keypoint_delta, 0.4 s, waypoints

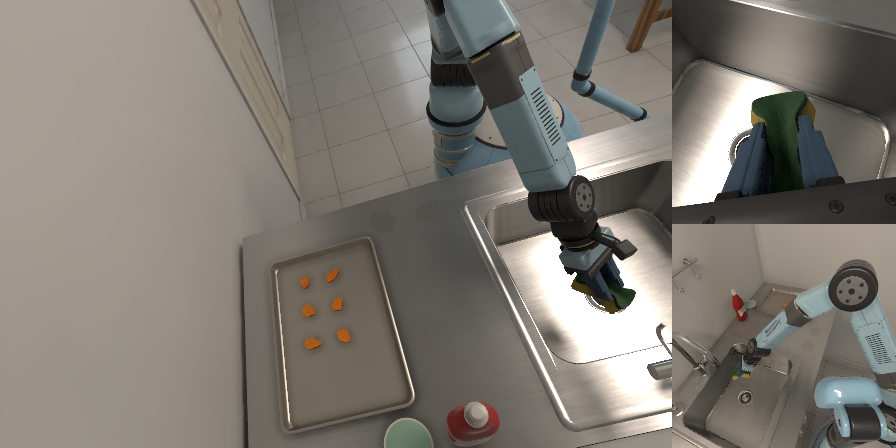R 359 793 308, 41 77 -48, -76 0 -65, 28. Camera 1703, -20 81 56, 97 24 0

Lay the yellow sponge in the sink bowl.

R511586483499499497506499503
